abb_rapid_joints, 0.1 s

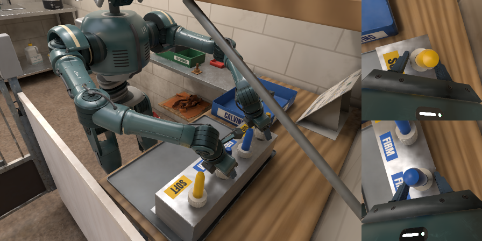R joints 82 19 -87 49 -68 66 -60, 629 -65 149, 7 54 -84, 99 -13 0, 63. L joints 86 17 -98 61 -120 90 108, 632 207 147, 26 48 -84, 88 -48 0, 63. Torso joints 471. Base. Camera 844 -551 690, -52 62 -58, 75 67 5
T_ROB_R: MoveAbsJ [81.6,18.8,-87.3,49.0,-67.7,66.0,-59.8], vmax, fine, tool0;
T_ROB_R: g_MoveTo 62.8;
T_ROB_L: MoveAbsJ [86.3,16.9,-98.4,61.0,-120.2,89.8,108.2], vmax, fine, tool0;
T_ROB_L: g_MoveTo 63.3;
Set_torso [470.8];
Set_base [0.0,0.0,0.0];

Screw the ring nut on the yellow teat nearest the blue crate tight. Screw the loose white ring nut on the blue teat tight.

T_ROB_R: MoveAbsJ [81.4,15.1,-85.8,41.0,-65.8,72.0,-71.3], vmax, fine, tool0;
T_ROB_R: g_MoveTo 49.8;
T_ROB_L: MoveAbsJ [85.8,13.7,-97.8,55.2,-119.2,92.7,112.1], vmax, fine, tool0;
T_ROB_L: g_MoveTo 50.3;
Set_base [-0.1,0.2,0.0];
